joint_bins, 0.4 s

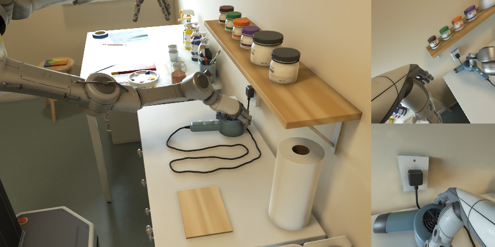R joints 63 5 -54 30 18 -43 98, 897 -33 851, 26 39 -88, 82 -57 0, 94, tips 9 -9 133, 25 98 135, 6 103 135, -11 101 131. L joints 65 62 -41 124 62 -96 67, 635 229 1183, 0 0 -100, -100 0 0, 104, tips 9 10 133, 25 -112 135, 7 -113 135, -11 -113 131. Torso joints 763. Camera 532 -1104 1553, 14 83 -54, 98 -18 -3

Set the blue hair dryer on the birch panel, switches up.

112 150 136 196 116 87 134 194 128 128 128 128 128 128 128 128 128 128 128 128 128 128 128 129 128 128 128 255 128 128 128 128 128 128 128 128 128 128 128 128 129
